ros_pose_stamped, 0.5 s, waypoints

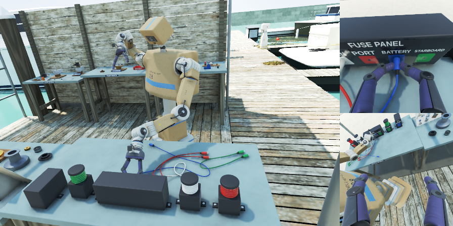R 219 -283 1283, 42 54 -73, 46 -82 -34, 126, tips 0 -74 146, 0 74 147. L 606 472 905, 62 53 -58, 65 -76 0, 8, tips 0 14 145, 0 -11 145. Base. Camera 879 1206 1562, -53 -74 -41, -78 61 -8
right_pose: {position: {x: 0.2189, y: -0.2833, z: 1.2828}, orientation: {x: -0.913, y: -0.179, z: -0.278, w: 0.240}}
right_gripper: {position: 0.1261}
right_thumb: {thumb_x: 0.0000, thumb_y: -0.0744, thumb_z: 0.1461}
right_index: {index_x: 0.0000, index_y: 0.0736, index_z: 0.1467}
left_pose: {position: {x: 0.6059, y: 0.4724, z: 0.9050}, orientation: {x: -0.833, y: -0.308, z: -0.431, w: 0.160}}
left_gripper: {position: 0.0077}
left_thumb: {thumb_x: 0.0000, thumb_y: 0.0136, thumb_z: 0.1447}
left_index: {index_x: 0.0000, index_y: -0.0107, index_z: 0.1453}
base: {forward: 0.0000, left: 0.0000, turn_left: 0.000}

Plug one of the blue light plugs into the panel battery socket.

right_pose: {position: {x: 0.2221, y: -0.2817, z: 1.2829}, orientation: {x: -0.913, y: -0.179, z: -0.277, w: 0.239}}
left_pose: {position: {x: 0.6039, y: 0.4713, z: 0.9042}, orientation: {x: -0.831, y: -0.309, z: -0.434, w: 0.161}}
left_gripper: {position: 0.0000}
left_thumb: {thumb_x: 0.0000, thumb_y: -0.0214, thumb_z: 0.1228}
left_index: {index_x: 0.0000, index_y: 0.0362, index_z: 0.1074}
base: {forward: 0.0004, left: 0.0003, turn_left: 0.000}
